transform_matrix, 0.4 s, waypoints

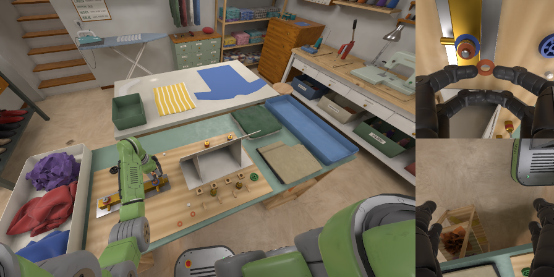R 106 -496 159, 0 0 -100, 0 100 0, 126, tips 18 -74 147, 18 74 147, -18 74 147, -18 -74 147. L 520 216 98, 8 -20 -98, 94 33 1, 17, tips 18 17 131, 18 -16 131, -18 -5 130, -18 8 130. Base. Camera 109 -8 828, 64 -7 -76, -10 -99 0
right matrix: -1.000 0.001 -0.002 0.106 0.001 1.000 0.001 -0.496 0.002 0.001 -1.000 0.159; gripper: 0.126; thumb: 0.018 -0.074 0.147; index: 0.018 0.074 0.147; middle: -0.018 0.074 0.147; ring: -0.018 -0.074 0.147
left matrix: -0.322 0.943 0.078 0.520 0.923 0.331 -0.196 0.216 -0.211 0.009 -0.977 0.098; gripper: 0.017; thumb: 0.018 0.017 0.131; index: 0.018 -0.016 0.131; middle: -0.018 -0.005 0.130; ring: -0.018 0.008 0.130
base: 0.000 0.000 0.000

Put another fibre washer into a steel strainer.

right matrix: -1.000 0.000 -0.002 0.106 0.000 1.000 0.001 -0.496 0.002 0.001 -1.000 0.159
left matrix: -0.317 0.946 0.066 0.474 0.925 0.324 -0.197 0.277 -0.208 -0.001 -0.978 0.106; gripper: 0.002; thumb: 0.018 0.012 0.129; index: 0.018 -0.009 0.128; middle: -0.018 -0.001 0.128; ring: -0.018 0.003 0.128
